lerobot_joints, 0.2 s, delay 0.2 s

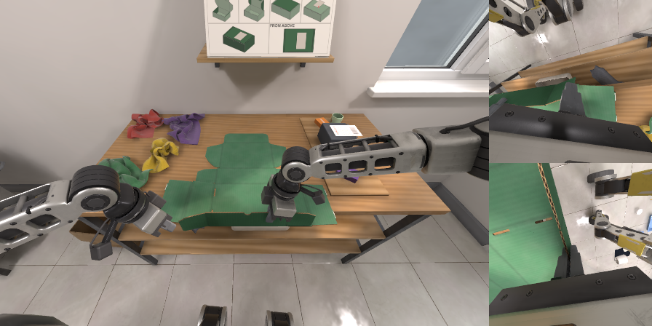R joints 84 29 -112 108 85 -60 -15, 349 -52 57, -11 17 -98, -99 -7 10, 3. L joints 10 67 -33 138 61 -78 29, 288 213 91, 11 -24 -96, 46 87 -17, 0. Torso joints 436. Base. Head 4 47. Camera 119 6 528, 68 5 -73, 7 -100 0
{"right_j1.pos": 84.0, "right_j2.pos": 28.5, "right_j3.pos": -112.1, "right_j4.pos": 107.5, "right_j5.pos": 85.2, "right_j6.pos": -59.6, "right_j7.pos": -14.6, "right_grip.pos": 3, "left_j1.pos": 10.0, "left_j2.pos": 66.6, "left_j3.pos": -33.0, "left_j4.pos": 137.7, "left_j5.pos": 61.3, "left_j6.pos": -78.2, "left_j7.pos": 28.8, "left_grip.pos": 0, "t1.pos": 435.6, "forward.pos": 0.0, "left.pos": 0.0, "turn_left.pos": 0.0, "pan.pos": 4.0, "tilt.pos": 47.0}

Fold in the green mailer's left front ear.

{"right_j1.pos": 83.8, "right_j2.pos": 28.5, "right_j3.pos": -112.0, "right_j4.pos": 107.2, "right_j5.pos": 85.8, "right_j6.pos": -59.7, "right_j7.pos": -15.0, "right_grip.pos": 0, "left_j1.pos": 17.4, "left_j2.pos": 53.2, "left_j3.pos": -39.3, "left_j4.pos": 124.5, "left_j5.pos": 56.1, "left_j6.pos": -81.9, "left_j7.pos": 23.6, "left_grip.pos": 0, "t1.pos": 435.6, "forward.pos": 0.0, "left.pos": 0.0, "turn_left.pos": 0.0, "pan.pos": 4.0, "tilt.pos": 46.9}
